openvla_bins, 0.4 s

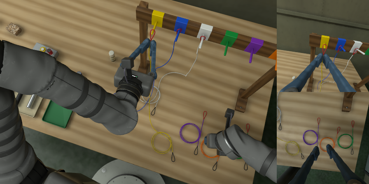R 277 182 1011, 3 17 99, 100 5 -4, 26. L 33 -137 797, 32 -78 53, 94 31 -12, 1. Camera 1142, -2 -30 -95

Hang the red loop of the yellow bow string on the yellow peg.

128 128 128 128 128 128 53 134 114 138 128 128 128 0
